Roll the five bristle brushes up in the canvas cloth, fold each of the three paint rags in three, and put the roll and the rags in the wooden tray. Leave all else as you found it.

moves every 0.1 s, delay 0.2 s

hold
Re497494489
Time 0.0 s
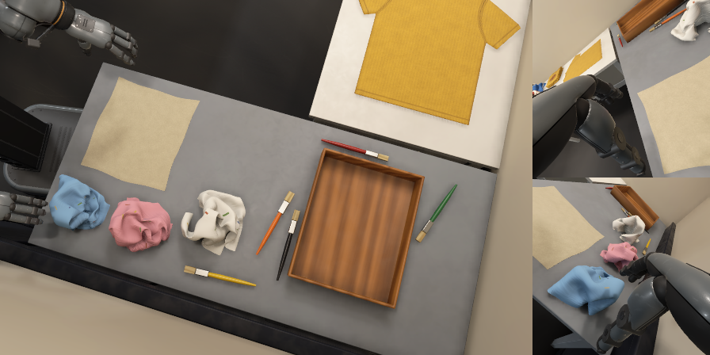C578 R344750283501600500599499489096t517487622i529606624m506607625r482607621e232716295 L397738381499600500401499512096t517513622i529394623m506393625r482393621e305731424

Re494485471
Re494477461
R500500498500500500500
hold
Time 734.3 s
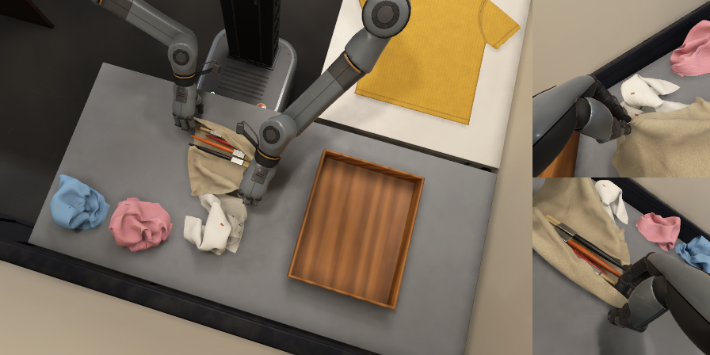C578 R450784355514599496471500404030t517524624i526570625m506570624r485570621e380702427 L486766295478596485527521594000t516462624i524449625m506453625r487452621e563679374

hold
hold
hold
hold
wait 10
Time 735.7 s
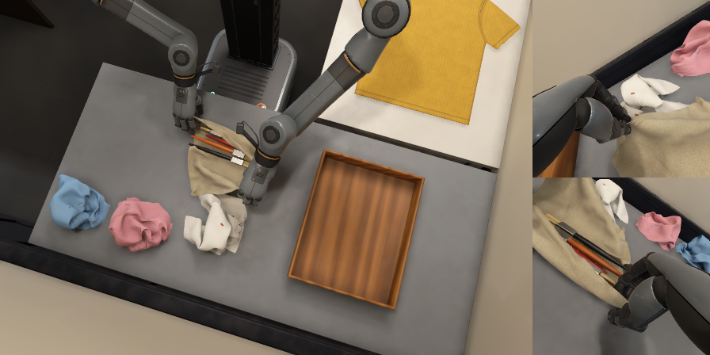C578 R450784355514599496471500404030t517524624i526570625m506570624r485570621e380702428 L486766295478596485527521594000t516461624i524449625m506453625r487452621e563679374

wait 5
Rt500505500i499494500m500495500r500495500
R500500501
R499500501i499494500m500495500r500495500
R499500502t500504500i499493500m500495500r500495500
Rt500504500i499493500m500495500r500495500
Rt500504500i499493499m500495500r500495500
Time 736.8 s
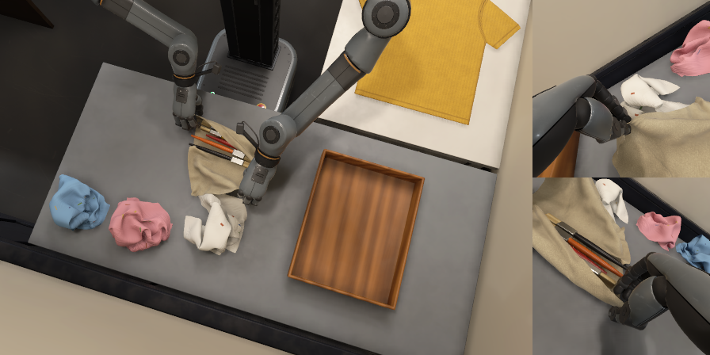C578 R450784355514599496471500404020t517528624i525564625m506566625r486566621e380702428 L486766295478596485527521594000t516461624i524449625m506453625r487452621e563679374

Rt500504500i499493499m500495500r500495500
R500500501t500504500i499494500m500495500r500495500
Rt500504500i500495500m500495500r500495500
R500500501t500504500i499494499m500495500r500495500
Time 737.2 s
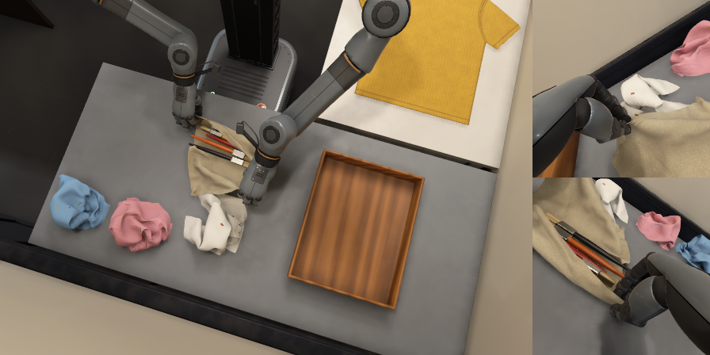C578 R450784356514599496471500404010t517532624i524557625m506560625r486560621e380702428 L486766295478596485527521594000t516461624i524449625m506453625r487452621e563679374

Rt500505500m500495500r500495500
Rt500505500m500495500r500494500
Rt500506500m500494500r501494500
Rt500507500i500496499
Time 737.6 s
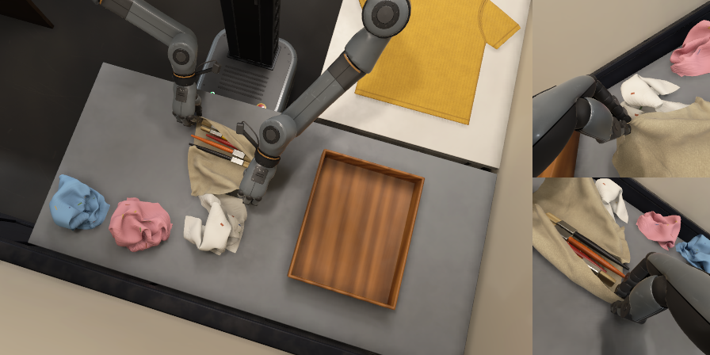C578 R450784356514599496471500404000t517536624i524551625m506553625r487553621e380702428 L486766295478596485527521594000t516461624i524449625m506453625r487452621e563679374

Rt500505499i500498499m500499499
Rt501515495i499491497m500495497
Rt503525490i499485494m500492496
Rt504532486i499482492m500490495
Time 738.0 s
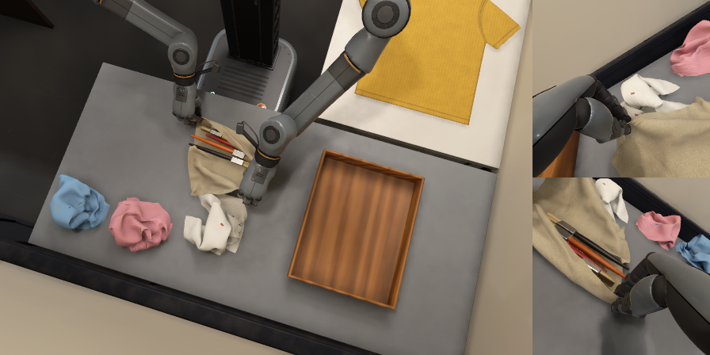C578 R450784356514599496471500404000t516538625i524552625m506550626r487548621e380702428 L486766295478596485527521594000t516461624i524449625m506453625r487452621e563679374

hold
hold
R500498500
R500496499
R499494498
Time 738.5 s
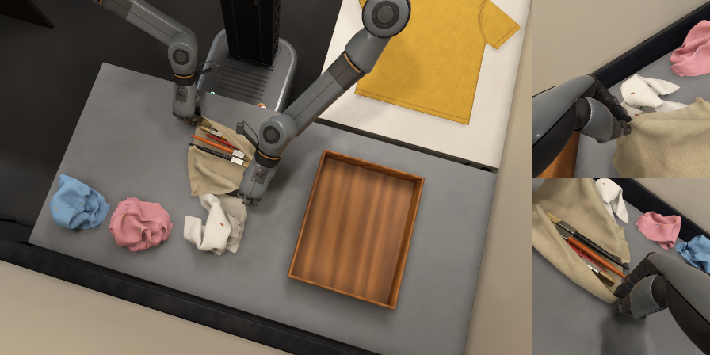C578 R450784356514599496471500404000t516539624i524550625m506548625r487547621e380702428 L486766295478596485527521594000t516461624i524449625m506453625r487452621e563679374

R498493498e497494496
R498492497
R499491496499499501500
R499491495498499501500
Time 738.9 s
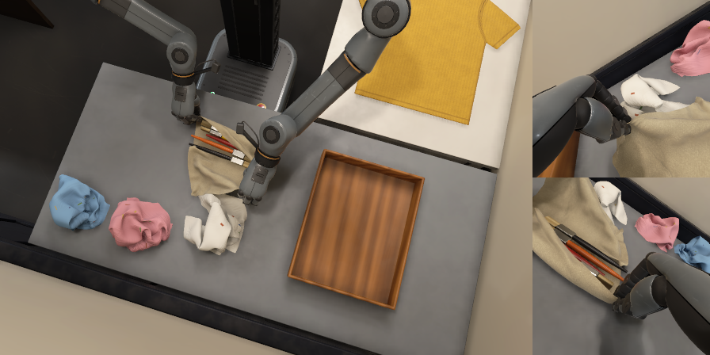C578 R449782356514599496471500404000t516539624i524550625m506548625r487547621e379701427 L486766295478596485527521594000t516461624i524449625m506453625r487452621e563679374

R498491495497500501500
R498491494497501501500
R498492494497500501500
R499493493497500501500
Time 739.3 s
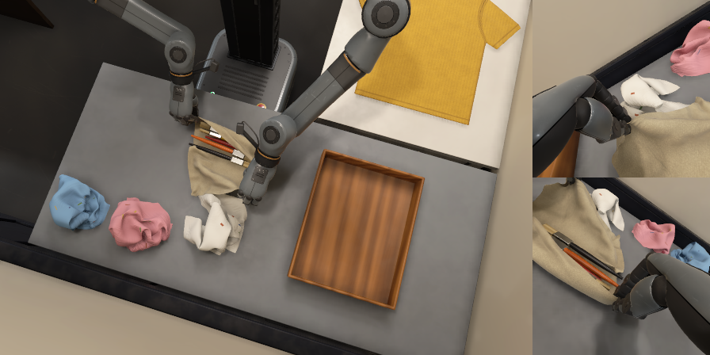C578 R449778353512599493472497404000t515540624i524549625m506548625r487547621e378699427 L486766295478596485527521594000t516461624i524449625m506453625r487452621e563679374

R498494492497500501500
R497494491497500501500
R497495491497500501500
R497496491497500501500
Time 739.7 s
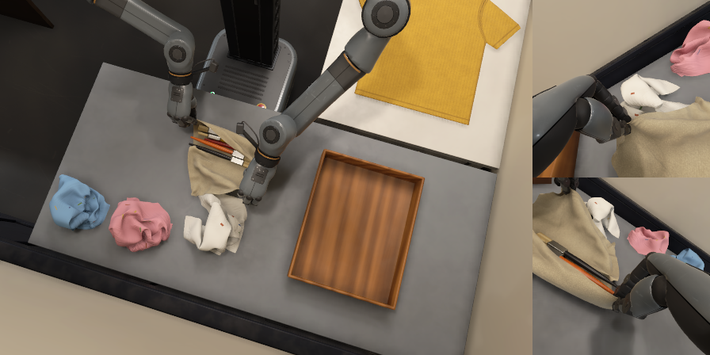C578 R448775350511599489472492404000t515540624i524549625m506548625r487547621e378699426 L486766295478596485527521594000t516461624i524449625m506453625r487452621e563679374

R497496491497500500500
R498497493497500500500
R498499495
Re500498496
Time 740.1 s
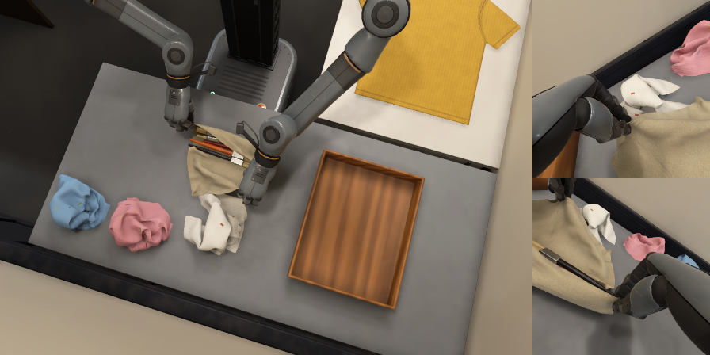C578 R447773346510598484472488405000t515540624i524549625m506548625r487547621e378698425 L486766295478596485527521594000t516461624i524449625m506453625r487452621e563679374

R500499499
hold
hold
hold
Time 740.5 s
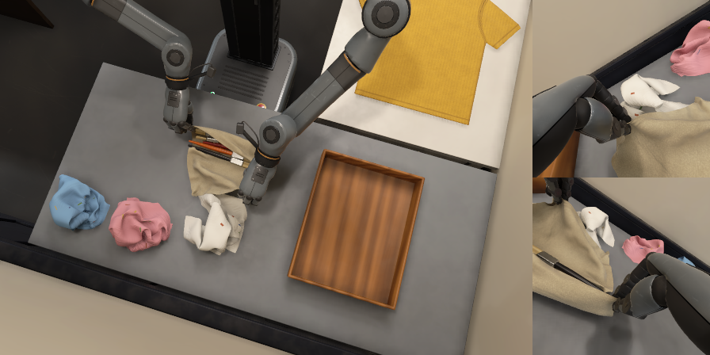C578 R446773344510598483472486405000t515540624i524549625m506548625r487547621e378698424 L486766295478596485527521594000t516461624i524449625m506453625r487452621e563679374

hold
hold
hold
hold
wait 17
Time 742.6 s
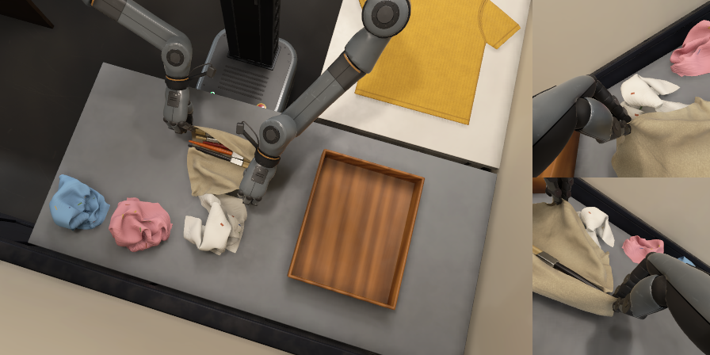C578 R446773344510598483472486405000t515540624i524549625m506549625r487547621e378698424 L486766295478596485527521594000t516461624i524449625m506453625r487452621e563679374

hold
hold
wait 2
R499499499499500500500
R499499497499500501500
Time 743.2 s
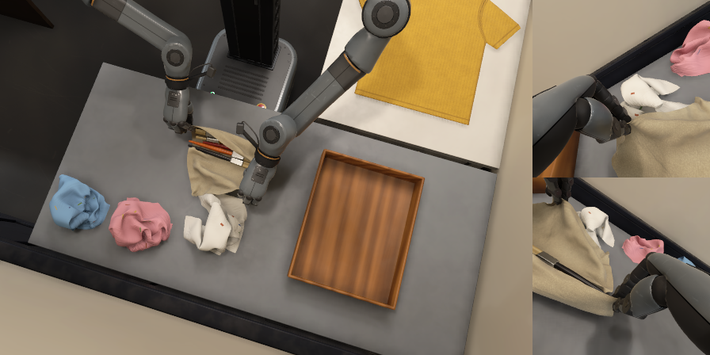C578 R446773344510598483472486405000t515540624i524549625m506549625r487547621e378698424 L486766295478596485527521594000t516461624i524449625m506453625r487452621e563679374

R498498494498500501500
R498497492
R498496491498500501500
R498496491497500501500
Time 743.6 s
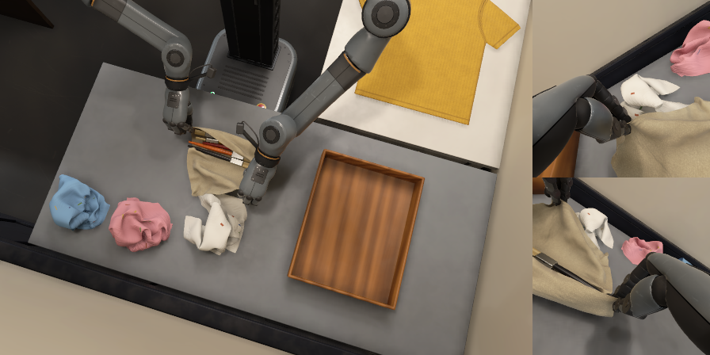C578 R446772343509598481472484405000t515540624i524549625m506549625r487547621e378698424 L486766295478596485527521594000t516461624i524449625m506453625r487452621e563679374

R497497491497500501500
R497498491497500500500
R497499491497500500500
R497500491497500501500
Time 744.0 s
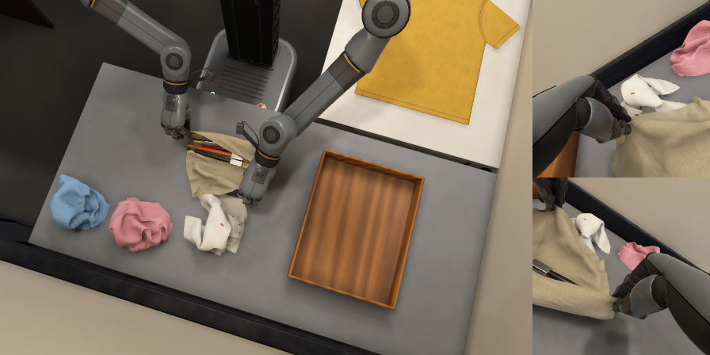C578 R445771339508597478472481406000t515540624i524549625m506549625r487547621e379698423 L486766295478596485527521594000t516461624i524449625m506453625r487452621e563679374

R497501491497500501500
R498502491497500501500
R497502491498500501500e503499495
R497501491498500501500e502498495
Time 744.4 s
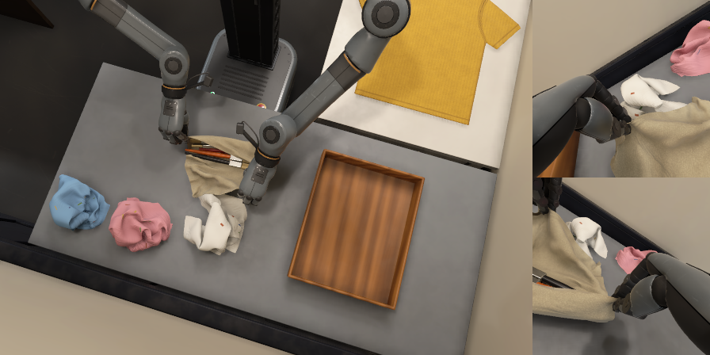C578 R443771335507596474472476407000t515540624i524549625m506549625r487547621e380698422 L486766295478596485527521594000t516461624i524449625m506453625r487452621e563679374

R497501493498500500500
R499501496498500500500 L500500500
hold
R500500500
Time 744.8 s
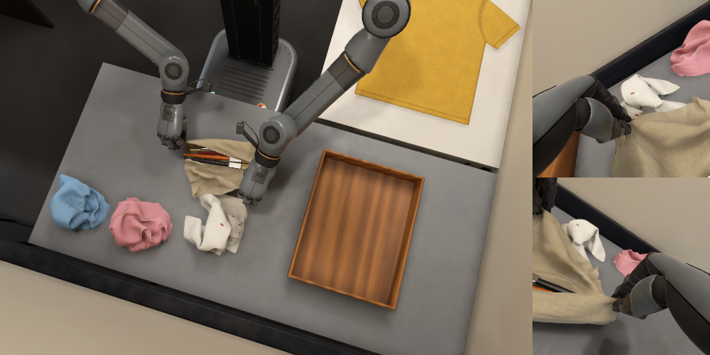C578 R442772331506595471473473408000t515540624i524549625m506549625r487547621e381698421 L486766295478596485527521594000t516461624i524449625m506453625r487452621e563679374

hold
hold
hold
hold
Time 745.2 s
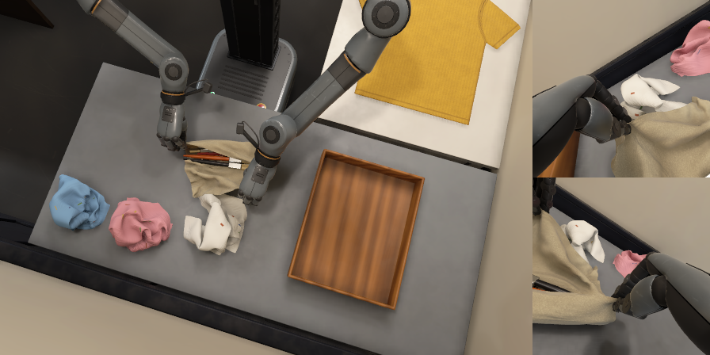C578 R442772330506595470473472408000t515540624i524549625m506549625r487547621e382698421 L486766295478596485527521594000t516461624i524449625m506453625r487452621e563679374

hold
hold
hold
hold
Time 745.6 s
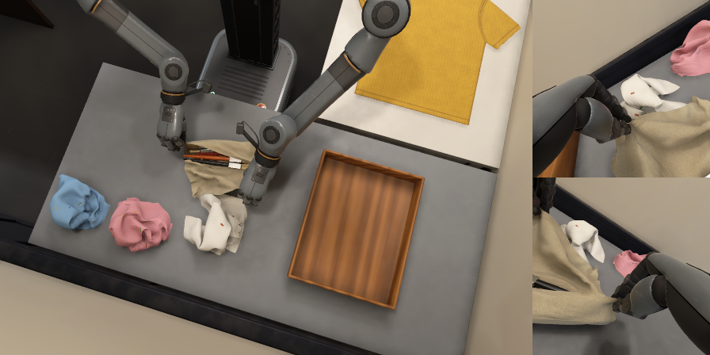C578 R442772330506595470473472408000t515540624i524549625m506549625r487547621e382698421 L486766295478596485527521594000t516461624i524449625m506453625r487452621e563679374

hold
hold
hold
hold
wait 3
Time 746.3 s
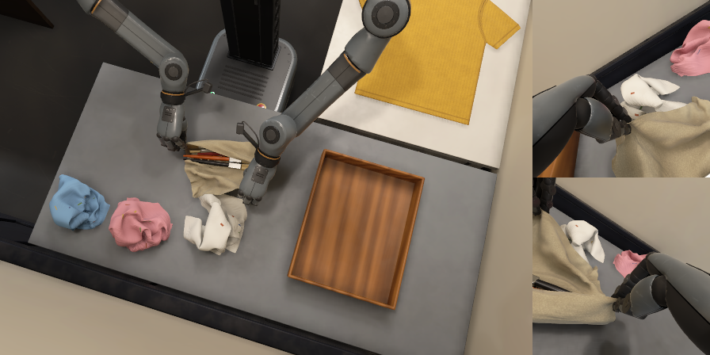C578 R442772330506595470473472408000t515540624i524549625m506549625r487547621e382698421 L486766295478596485527521594000t516461624i524449625m506453625r487452621e563679374

hold
R500501499503499500500
R499502497506498499500
R499502495509497497500
R498503494512497497500
R498503494514496497500
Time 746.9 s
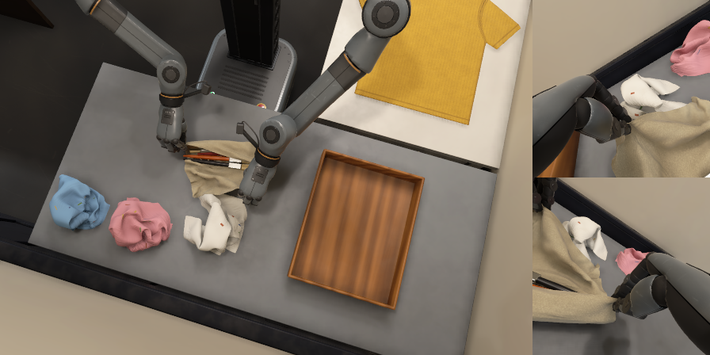C578 R442772330507597476474478406000t515540624i524549625m506549625r487547621e382697420 L486766295478596485527521594000t516461624i524449625m506453625r487452621e563679374

R499503493514496496500e501484483
R499503493514496496500
R499504493514496497500
R499505493515497497500
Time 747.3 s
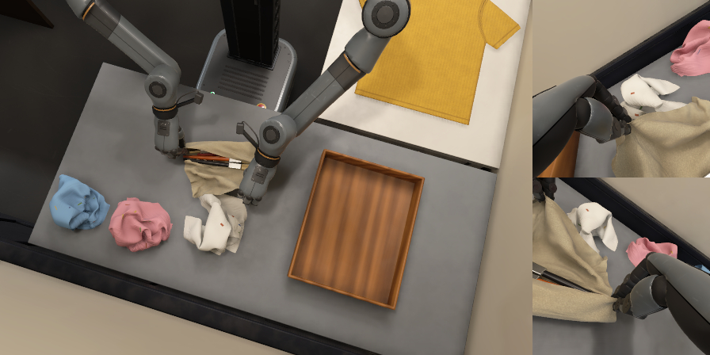C578 R442774327513599497480500402000t515540624i524550625m506549625r487547621e381692414 L486766295478596485527521594000t516461624i524449625m506453625r487452621e563679374

R498505493515498497500
R498505494515498498500
R498506494515498498500
R498506494514498498500
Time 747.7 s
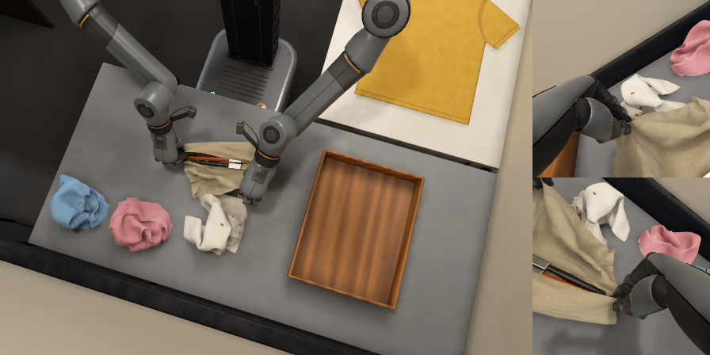C578 R441777325517597520485522404000t515540624i524550625m506549625r487547621e386686406 L486766295478596485527521594000t516461624i524449625m506453625r487452621e563679374

R498505494514498498500
R499504495511498498500
R500503497507499499500
R500502500504499500500
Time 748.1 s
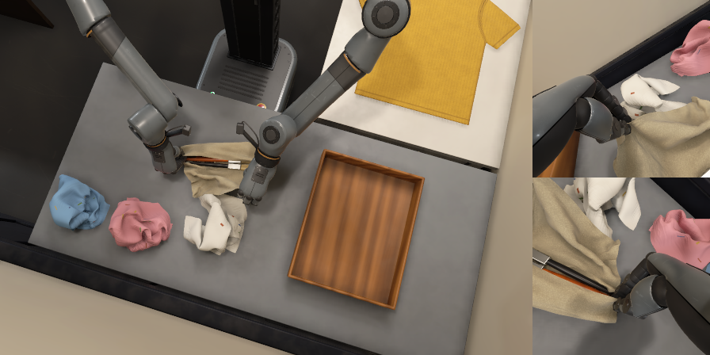C578 R441779323519590540489543410000t515541624i524550625m506550626r487547621e396684400 L486766295478596485527521594000t516461624i524449625m506453625r487452621e563679374

hold
hold
hold
hold
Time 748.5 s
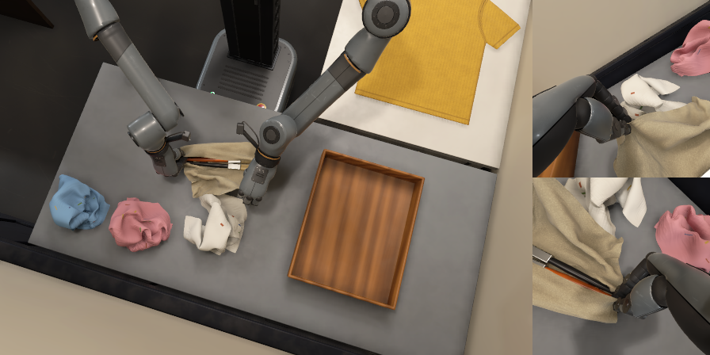C578 R441780323519587545490547412000t515541624i524550625m506550626r487547621e403684398 L486766295478596485527521594000t516461624i524449625m506453625r487452621e563679374

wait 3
Rt505525489i499485493m500492495r500502500
R500499499501500500500t504512495i500496498m500500498r499507500
R500499499502500500500t502495499i501509500m500510499r499510500
R500499499502500499500t502489500i501511500m500512499r499512500
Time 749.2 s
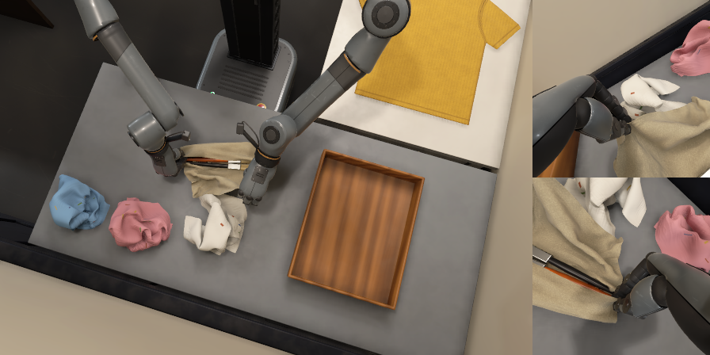C578 R441780323519587545490547412000t515541624i524550625m506550626r487548621e403684398 L486766295478596485527521594000t516461624i524449625m506453625r487452621e563679374

R499499497t502487500i501513499m500512499
R498497495501500500500i501508500m500506500r499506500
R497496494t500497500i500503500m500502500
R497495492i500499500
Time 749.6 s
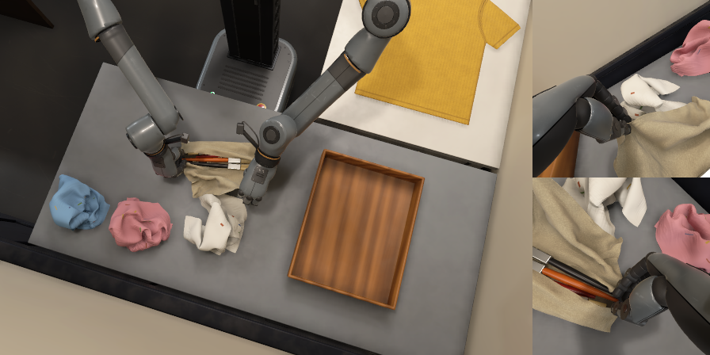C578 R440779322519586547491549413012t517533623i525561625m506562624r486560621e406684397 L486766295478596485527521594000t516461624i524449625m506453625r487452621e563679374

R497493492498501501500m500499500r500501500
R497491494495502501500t500501500i500499500
R497488497490503502500e463490502
R498486500487504502500
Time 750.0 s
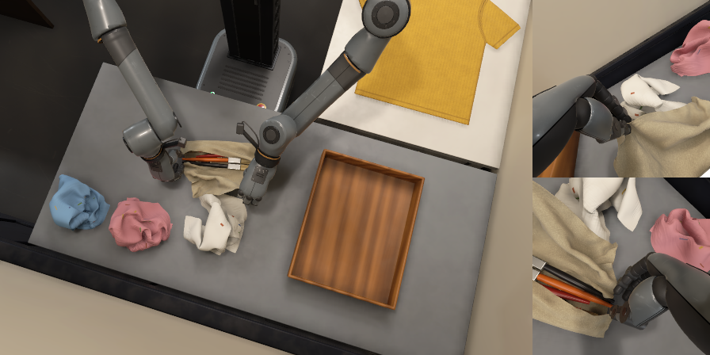C578 R439777319519586547490549413017t517530623i525563624m506564624r486563621e409683396 L486766295478596485527521594000t516461624i524449625m506453625r487452621e563679374

R499485502486504502500
R500485502486504502500
R501487502487504502500
R502489501490503501500
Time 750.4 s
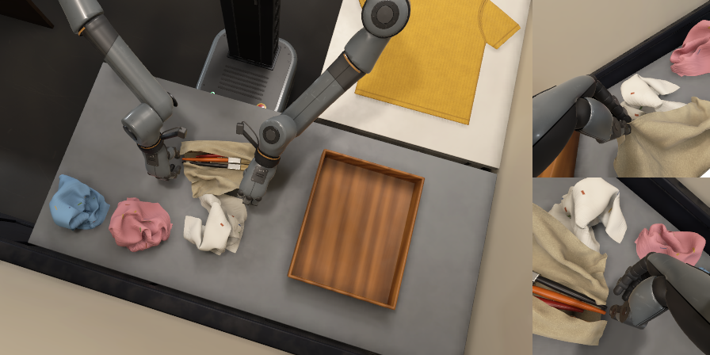C578 R438772318518594529484532407016t517530623i525563625m506563624r486563621e393679398 L486766295478596485527521594000t516461624i524449625m506453625r487452621e563679374

R501495500495502500500
R500499500498501500500
hold
hold
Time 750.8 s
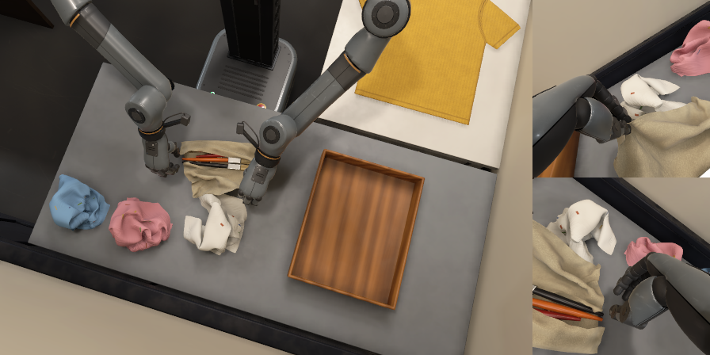C578 R439767318517597514479518404016t517530623i525563625m506563624r486563621e385679402 L486766295478596485527521594000t516461624i524449625m506453625r487452621e563679374

hold
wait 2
Rt500499500i500502500m500502500r500502500
R500498500499500500500t500493500i501507500m500507500r499507500 L500498502501500500500
R500497499498500500500t500490500i501510500m500510500r499509500 L501496504502499500500
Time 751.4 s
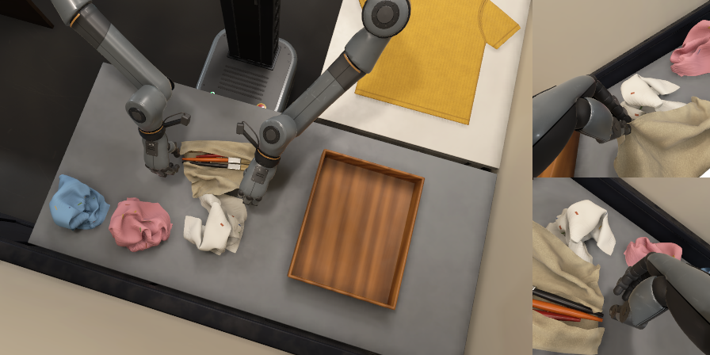C578 R439767318517598514478517404016t517530623i525563625m506563624r486563621e385679402 L486766295478596485527521594000t516461624i524449625m506453625r487452621e563679374

R500496499497500500500 L501493506503498499500
R501494499495500499500 L502491508504497498500
R500494499495500499500i500501500 L501490509505497499500
R499495500495500500500r500501500 L502491509505497499500
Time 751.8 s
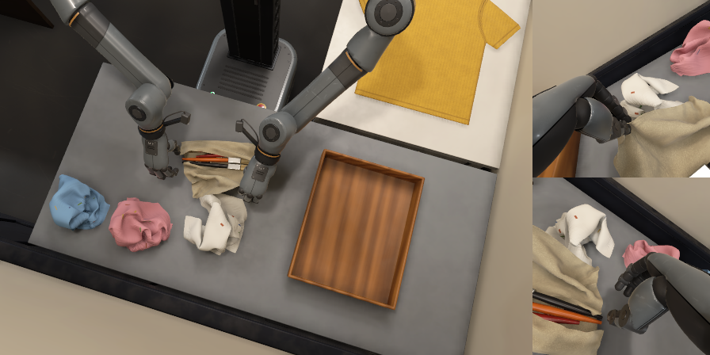C578 R439766317517598510478514403035t517521623i526573625m506573624r485572621e384679403 L487764297479597488525517595000t517461624i524449625m506453625r487452621e564676374

R501496500495498500500e495499503 L502492510505496499500
R502497499495497500500 L502493511505496499500
R503498499495497501500 L501494511504496499500
R503500500496496501500 L501495510504496499500
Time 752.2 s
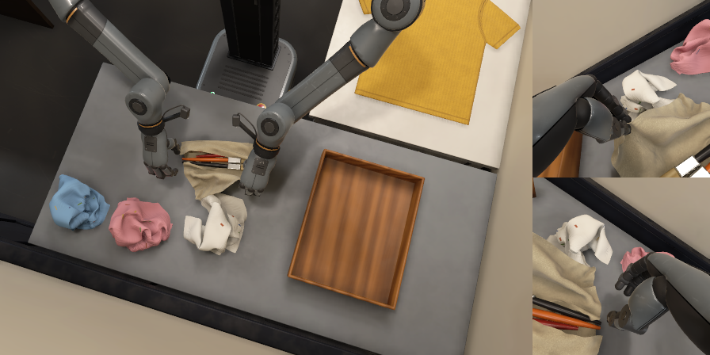C578 R439764317518598503480506402036t517520623i526573625m506573624r485573621e382679405 L487760301481598494520510597000t517461624i524449625m506453625r487452621e565670372

R502500500497497500500 L501496509504497499500
R500500500498498500500 L501497506502498499500e500491497
L500499503501499499500e499496498
Le499499499
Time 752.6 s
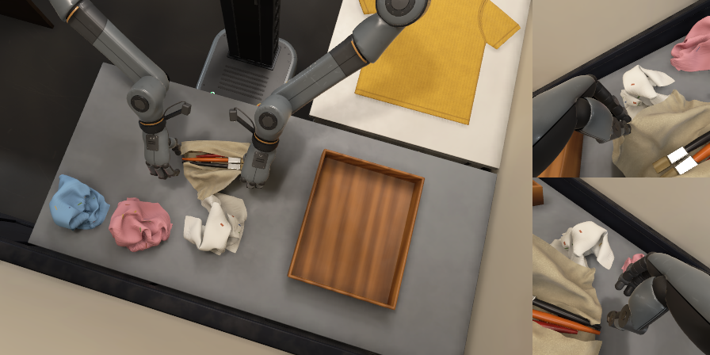C578 R440763316517598498485501401036t517520623i526573625m506573624r485573621e381680406 L488758306482598499515504599000t517461624i524449625m506453625r487452621e567666371

hold
L500499500
hold
hold
hold
